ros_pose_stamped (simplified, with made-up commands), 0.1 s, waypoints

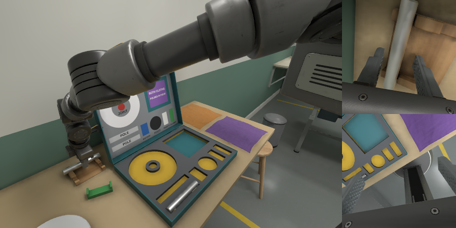R 455 36 460, 0 0 -100, 0 -100 0, 110. L 532 666 45, 32 12 -94, -88 -34 -34, 44. Base. Camera -101 573 546, 80 -39 -47, -43 -90 2
right_pose: {position: {x: 0.4552, y: 0.0360, z: 0.4604}, orientation: {x: 1.000, y: 0.000, z: 0.000, w: 0.000}}
right_gripper: {position: 0.1100}
left_pose: {position: {x: 0.5320, y: 0.6658, z: 0.0446}, orientation: {x: -0.811, y: 0.558, z: -0.100, w: 0.143}}
left_gripper: {position: 0.0438}
base: {forward: 0.0000, left: 0.0000, turn_left: 0.000}

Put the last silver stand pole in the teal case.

right_pose: {position: {x: 0.4558, y: 0.0358, z: 0.4602}, orientation: {x: 1.000, y: 0.000, z: 0.000, w: 0.000}}
left_pose: {position: {x: 0.5389, y: 0.6670, z: 0.0294}, orientation: {x: -0.812, y: 0.558, z: -0.098, w: 0.141}}
